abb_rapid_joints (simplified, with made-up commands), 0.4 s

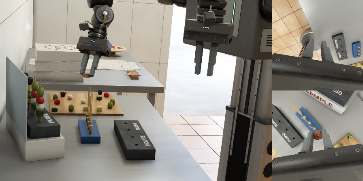R joints 99 48 -112 127 -49 -22 -59, 499 -211 189, 38 32 -87, 64 -76 0, 25. L joints 131 43 -127 129 -66 19 -154, 420 299 299, 0 0 -100, 57 -82 0, 20. Torso joints 841. Camera 1108 1099 490, -51 -83 -24, -86 51 7
T_ROB_R: MoveAbsJ [98.6,48.2,-112.1,127.0,-48.5,-21.7,-59.1], v10, fine, tool0;
T_ROB_R: g_MoveTo 24.7;
T_ROB_L: MoveAbsJ [131.5,42.6,-126.6,129.4,-66.4,18.7,-154.2], v10, fine, tool0;
T_ROB_L: g_MoveTo 20.1;
Set_torso [840.6];

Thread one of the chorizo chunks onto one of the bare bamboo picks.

T_ROB_R: MoveAbsJ [96.9,41.3,-111.1,124.4,-49.1,-23.8,-55.0], v150, fine, tool0;
T_ROB_R: g_MoveTo 21.9;
T_ROB_L: MoveAbsJ [131.5,42.5,-126.5,129.5,-66.3,18.8,-153.9], v10, fine, tool0;
